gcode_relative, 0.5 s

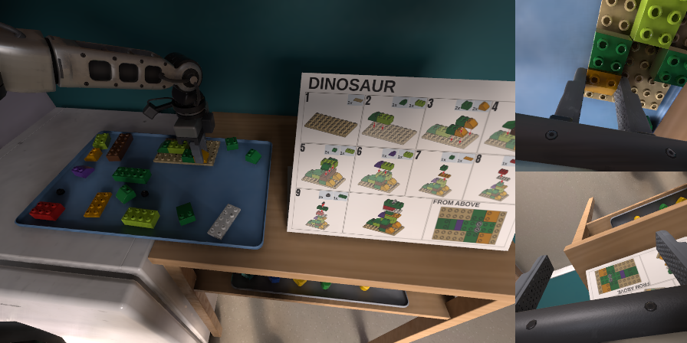R 267 -303 233, 0 0 -100, 0 100 0, 110. L 519 278 32, 0 0 -100, 98 17 0, 30. Base. Head 15 46. Camera 118 21 432, 67 18 -72, 26 -97 0

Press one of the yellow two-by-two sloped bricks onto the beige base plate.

T2 G91 G1 X0.2 Y-0.2 Z-11.9 A0.0 B0.0 C0.0 S20.3
